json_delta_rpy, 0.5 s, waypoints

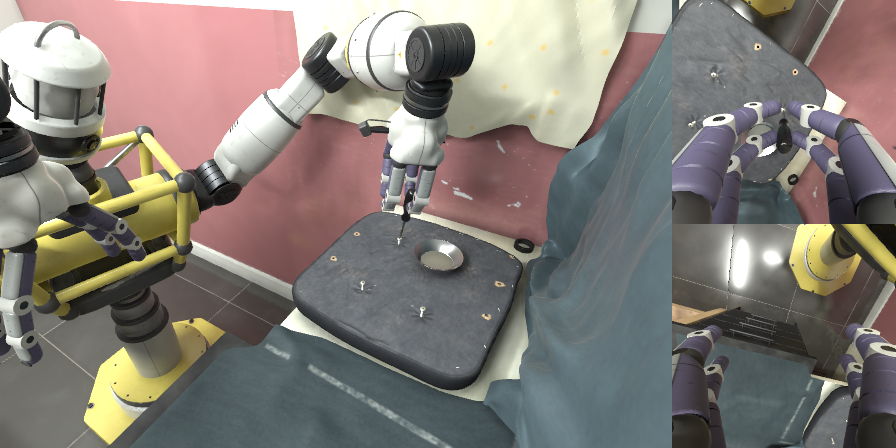R 479 -83 218, 0 0 -100, -58 81 0, 202, tips 29 -117 235, 29 116 235, -29 116 235, -29 -116 235. L 640 556 229, -23 11 -97, -71 66 25, 11, tips 29 19 235, 29 -18 235, -29 -22 235, -29 24 235. Camera 1106 -32 672, -62 53 -58, 65 76 0

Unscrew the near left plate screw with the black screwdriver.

{"right": {"position": {"x": 0.1, "y": 0.1, "z": 0.3}, "index": {"index_x": 0.0, "index_y": -0.1, "index_z": 0.0}, "middle": {"middle_x": 0.0, "middle_y": -0.1, "middle_z": 0.0}, "ring": {"ring_x": 0.0, "ring_y": 0.1, "ring_z": 0.0}}, "left": {"position": {"x": -8.7, "y": 19.7, "z": 5.0}, "rotation": {"roll": -11.4, "pitch": 2.2, "yaw": -44.0}, "thumb": {"thumb_x": 0.0, "thumb_y": 0.4, "thumb_z": -0.5}, "index": {"index_x": 0.0, "index_y": -0.2, "index_z": 0.1}, "middle": {"middle_x": 0.0, "middle_y": 47.9, "middle_z": -25.8}, "ring": {"ring_x": 0.0, "ring_y": -49.7, "ring_z": -26.3}}}
